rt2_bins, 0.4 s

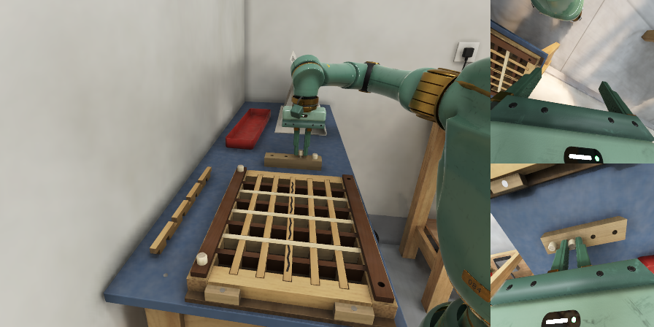R 353 -420 40, 0 0 -100, 94 -34 0, 15. L 356 206 221, 0 0 -100, 0 100 0, 110. Base. Camera 644 323 361, -16 -89 -42, -98 17 0

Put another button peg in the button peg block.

0 128 128 121 128 128 128 191 128 128 128 128 128 128 0 128 128 128
